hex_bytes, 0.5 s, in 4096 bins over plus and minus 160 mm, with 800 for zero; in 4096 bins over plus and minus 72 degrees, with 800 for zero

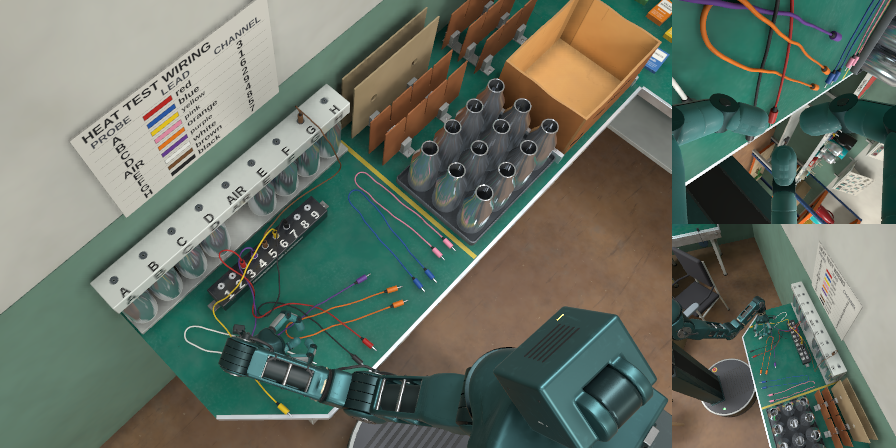R -62 1431 328, 68 59 44, 55 -80 24, 26, tips 0 -21 136, 18 11 137, -19 11 136. Base. Camera 1505, 1 92 39, 100 -1 0

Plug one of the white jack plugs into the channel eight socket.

57F5976DC9AF52FA64D2D800800800800800800800800800800800800
